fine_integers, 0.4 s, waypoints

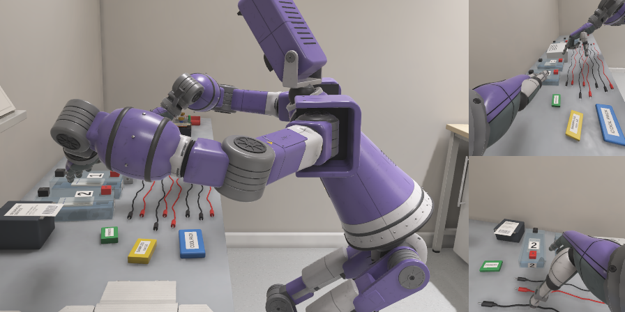R 542 18 162, 2 41 -91, 100 -4 0, 72, tips 15 -12 123, 16 105 124, 6 44 75, -10 40 66. L 518 359 171, -29 -29 -91, -70 71 0, 30, tips 56 -104 75, 27 -144 97, 4 -153 102, -18 -145 98. Base. Camera 175 1250 518, 9 -96 -27, -99 -10 4
54208,1847,16246,-20349,-19491,-4347,7196,1510,-1227,12299,1562,10548,12382,588,4390,7475,-1022,4041,6641,51821,35906,17119,10439,-25380,2288,2970,5592,-10361,7483,2693,-14363,9677,442,-15299,10177,-1755,-14500,9767,0,0,0

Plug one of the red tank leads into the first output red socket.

54155,1843,14080,-20348,-19494,-4355,6405,1510,-427,12399,1461,9748,12482,581,4320,7503,-1022,4042,6631,51763,35918,17142,10440,-25384,2295,2935,5581,-10371,7475,2721,-14313,9715,446,-15302,10173,-1787,-14470,9788,26,19,-3
